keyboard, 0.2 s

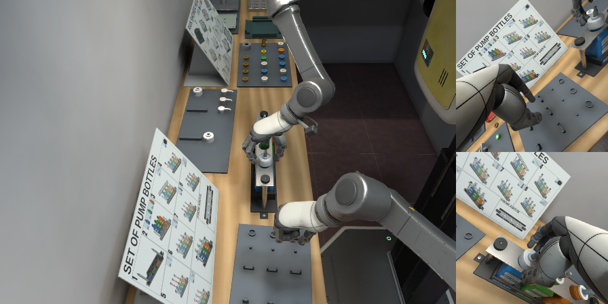R 76 758 741, 0 100 0, -100 0 5, 46, tips 13 19 134, 26 82 135, 7 82 135, -11 43 71. L 119 747 473, 0 100 0, 95 0 -30, 12, tips 15 -31 134, 16 -71 136, 7 -47 80, -11 -44 71. Base. Camera 1760, -3 70 71, 100 4 0

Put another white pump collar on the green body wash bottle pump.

R> a2 r12 w2 e1 z4 thumb 0 -2 0 index 0 1 0 middle 0 2 0 L> x1
